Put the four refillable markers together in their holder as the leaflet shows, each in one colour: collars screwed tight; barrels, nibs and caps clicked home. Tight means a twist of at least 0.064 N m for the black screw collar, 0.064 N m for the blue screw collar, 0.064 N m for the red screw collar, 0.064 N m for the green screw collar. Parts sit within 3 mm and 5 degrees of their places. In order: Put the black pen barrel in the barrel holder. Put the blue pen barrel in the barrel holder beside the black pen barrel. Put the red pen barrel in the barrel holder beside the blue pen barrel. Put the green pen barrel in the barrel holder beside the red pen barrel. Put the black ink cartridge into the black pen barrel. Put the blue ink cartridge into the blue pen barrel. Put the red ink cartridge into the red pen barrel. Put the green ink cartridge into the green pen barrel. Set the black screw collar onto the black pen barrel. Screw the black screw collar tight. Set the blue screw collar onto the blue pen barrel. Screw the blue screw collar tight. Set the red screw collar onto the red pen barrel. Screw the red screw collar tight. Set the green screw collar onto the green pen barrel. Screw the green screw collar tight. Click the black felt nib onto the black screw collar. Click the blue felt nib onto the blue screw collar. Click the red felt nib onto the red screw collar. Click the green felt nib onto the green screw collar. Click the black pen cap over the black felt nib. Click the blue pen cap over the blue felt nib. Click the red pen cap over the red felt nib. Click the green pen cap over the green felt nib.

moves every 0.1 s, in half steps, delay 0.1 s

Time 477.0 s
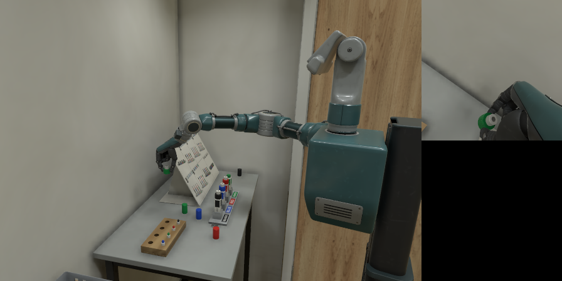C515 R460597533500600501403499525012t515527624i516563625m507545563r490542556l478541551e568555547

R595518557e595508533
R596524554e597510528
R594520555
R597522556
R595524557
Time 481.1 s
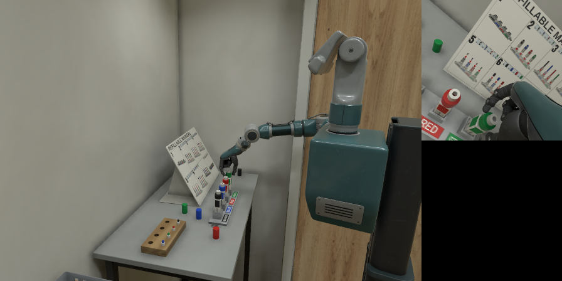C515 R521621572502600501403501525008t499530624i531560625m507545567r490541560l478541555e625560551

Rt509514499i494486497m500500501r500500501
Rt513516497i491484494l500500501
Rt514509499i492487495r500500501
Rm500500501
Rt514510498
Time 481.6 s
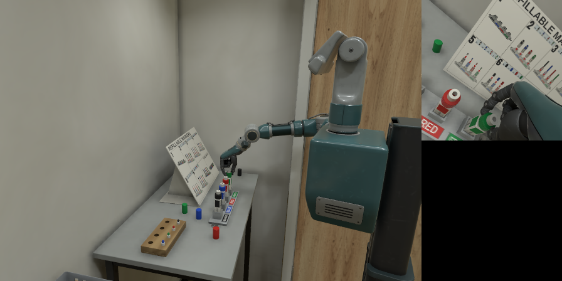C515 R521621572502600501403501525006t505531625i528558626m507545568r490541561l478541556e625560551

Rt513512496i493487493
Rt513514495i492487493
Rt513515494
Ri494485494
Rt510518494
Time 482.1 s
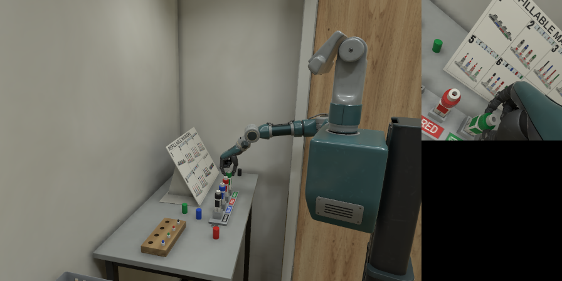C515 R521621572502600501403501525011t513527625i520562625m507545569r490541561l478541556e625560551

hold
Rt502500499i498502500
Rt500497500i498505500
Rt500496500r500500501
Rt495498500i503503500
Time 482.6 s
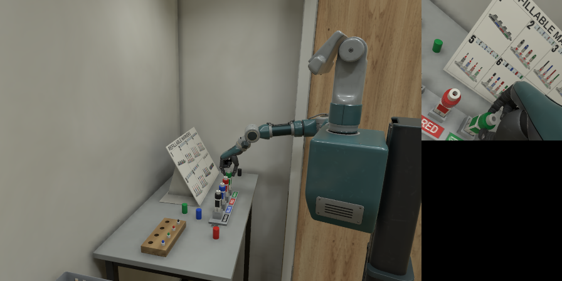C515 R521621572502600501403501525017t517524624i515566625m507545569r490541562l478541556e625560551

Rt488501500i510499500
Rt484505500i515495500
R501500497t486508500i514493500
Rt495509499i506491499
Rt505513499i496488497
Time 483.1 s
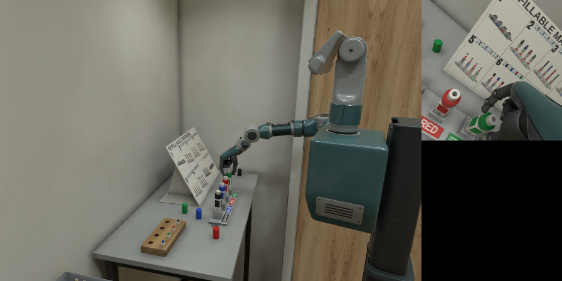C515 R521621572502600501403501525005t500532624i532558625m507545569r490541562l478541556e624560551

Rt512515498i491484495
Rt514510499
Ri493488496
Rt513510498i492488495
Rt513511497i492487494
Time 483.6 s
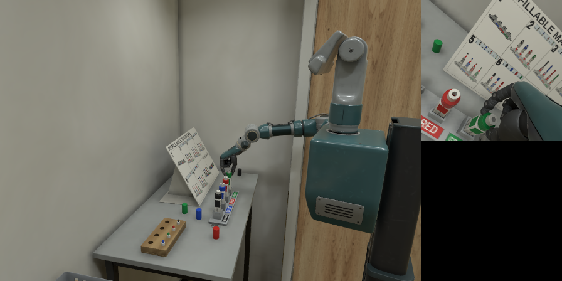C515 R521621572502600501403501525007t506531625i526559626m507545569r490541562l478541556e625560551

Rt513513496i493486493
Rt513515495i494486493
Rt512516494
Rt511518494i496484494
hold
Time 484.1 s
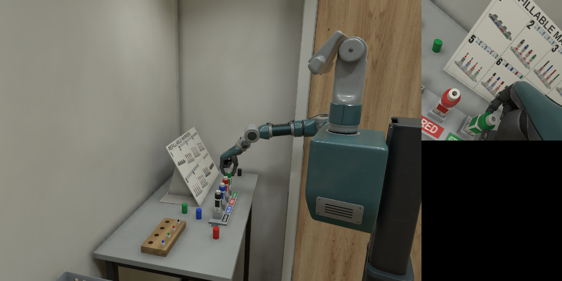C515 R521621572502600501403501525012t514527625i518562625m507545569r490541562l478541556e625560551

Rt503500499i497501500m500500501
Rt501498499i499503500
Rt500496500i499505500
Rt498497500i502503500
Rt492499500i508501500
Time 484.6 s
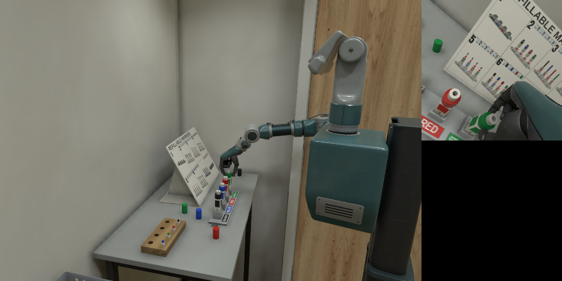C515 R521621572502600501403501525018t517523624i515567625m507545570r490541562l478541556e625560551

Rt485504500i513497500
Rt484507500i514493500
Rt491509500i509492500
Rt501511499i500489498
Rt510515498i493485495
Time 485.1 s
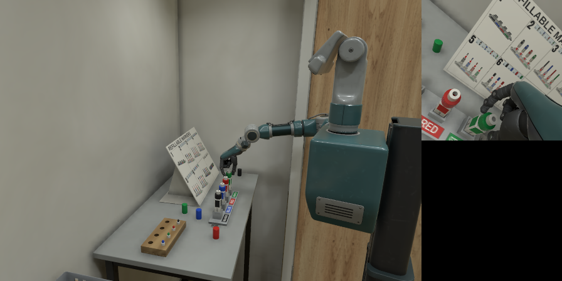C515 R521621572502600501403501525003t502533624i531557625m507545570r490541562l478541556e624560551

Rt512515497i491484494
Rt513509499i492487495
Rt513509499
Rt514510498i492487494
Rt513512497i492487494
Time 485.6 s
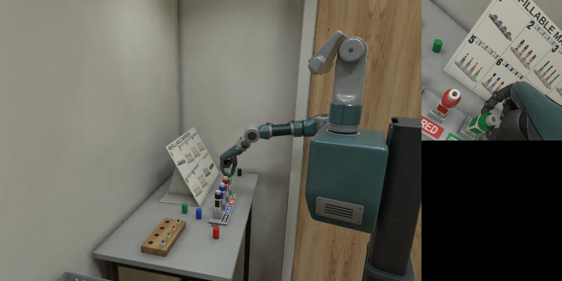C515 R521621572502600501403501525007t506530625i527559625m507545570r490541562l478541556e624560551

Rt514513495
Rt513515494i494485493
Rt512517494i495484493
Ri497484494
Rt508519494
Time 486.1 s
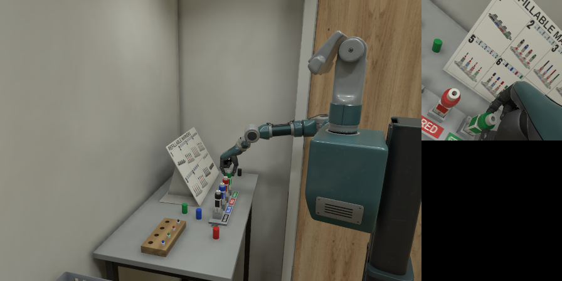C515 R521621572502600501403501525012t516527625i516562625m507545570r490541562l478541556e625560551

Rt501499499i499502500
Rt501496500i499505500
R500498496t499496500i499505500
Rt494498500i505503500
Rt487502500i511499500
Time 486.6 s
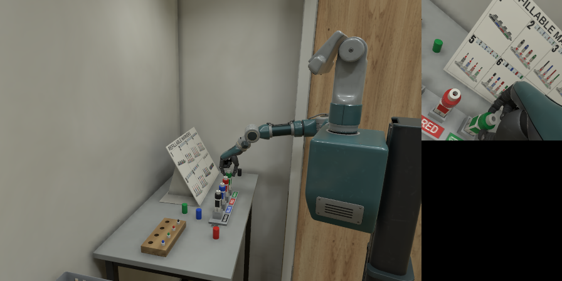C515 R521621572502600501403501525018t513523624i518567625m507545570r490541562l478541556e625560551

Rt484506500i515494500
Rt488508500i512492500
Rt497510500i504491499
Rt507513499i495487497
Rt512516497i491484494
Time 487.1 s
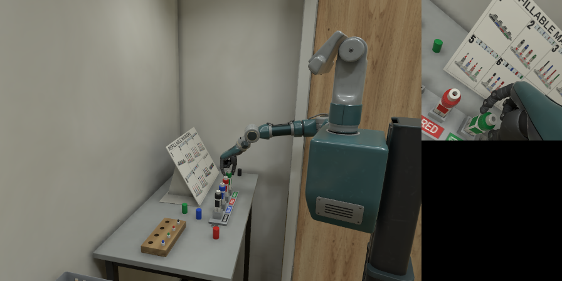C515 R521621572502600501403501525002t502534624i530557625m507545570r490541562l478541556e624560551

Rt514509498i492487495
hold
Rt513510498i492487494
Rt513512497i492487494
Rt513513496
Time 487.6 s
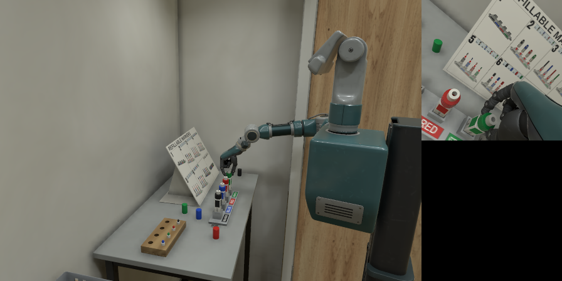C515 R521621572502600501403501525008t507530625i525560625m507545570r490541562l478541556e624560551

Rt513514495i493486493
Rt512516494
Rt511517494i496484494
Rt509518494
Rt503500499i497502500
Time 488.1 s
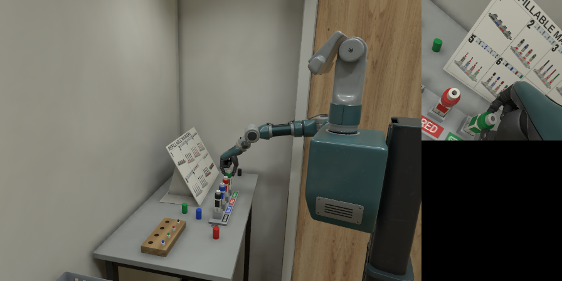C515 R522621572502600501403501525011t516527624i517562625m507545570r490541562l478541556e625560551

Rt501497500i498504500
Rt501496500i499505500
Rt497497500i502504500
Rt490500500i509501500
Rt485504500i514496500
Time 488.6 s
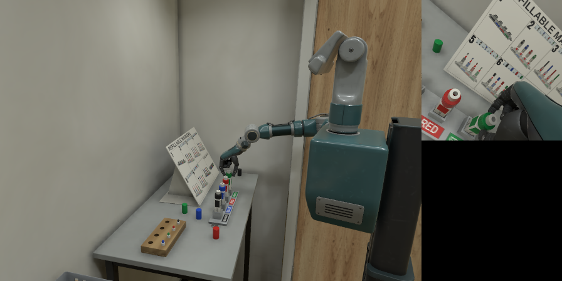C515 R521621572502600501403501525018t510523624i521567625m507545570r490541562l478541556e624560551

Rt485508500i514493500
R501500497t493509500i507491500
Rt503512499i498488498
Rt511515498i492485495
Rt512515497i491484494
